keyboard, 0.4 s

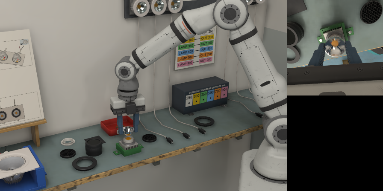R -51 642 1244, 0 100 0, 95 0 31, 43. Camera 724, 0 38 92, 100 0 0

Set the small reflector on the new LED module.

> f1 s1 x10
